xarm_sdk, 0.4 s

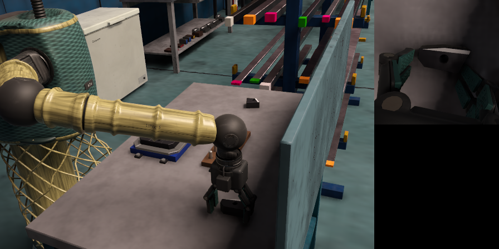R 876 -490 27, 0 0 -100, 99 -17 0, 86. Base. Camera 1035 -1237 687, -29 84 -47, 95 29 -8
arm.set_servo_cartesian([876.2, -490.5, 27.4, -179.9, 0.2, 80.3])
arm.set_gripper_position(654)
base.move(0.0, 0.0, 0.0)

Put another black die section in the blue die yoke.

arm.set_servo_cartesian([875.8, -490.5, 26.7, -179.9, 0.2, 80.8])
arm.set_gripper_position(449)
base.move(-0.1, 0.0, 0.0)
